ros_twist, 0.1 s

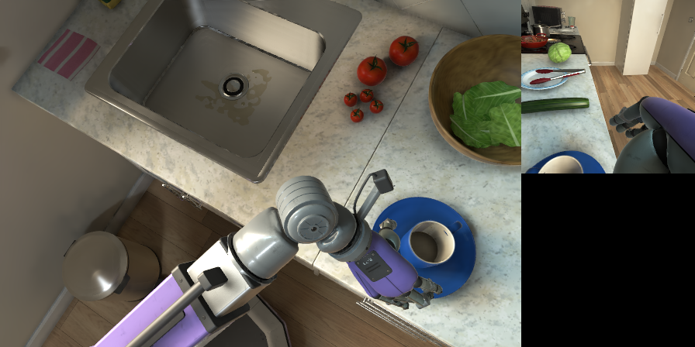R 148 -594 200, 12 -52 -85, -97 -23 0, 93, tips 15 -10 122, 21 104 119, 4 105 123, -13 106 120, -28 101 98. Camera 119 -431 858, 33 4 -94, -24 -96 -13

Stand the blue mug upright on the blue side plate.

twist: {linear: {x: 0.006, y: 0.008, z: 0.000}, angular: {x: 0.00, y: 0.00, z: 0.00}}
gripper: {position: 0.093}
thumb: {thumb_x: 0.000, thumb_y: 0.000, thumb_z: 0.000}
index: {index_x: 0.000, index_y: 0.000, index_z: 0.000}
middle: {middle_x: 0.000, middle_y: 0.000, middle_z: 0.000}
ring: {ring_x: 0.000, ring_y: 0.000, ring_z: 0.000}
little: {little_x: 0.000, little_y: 0.000, little_z: 0.000}
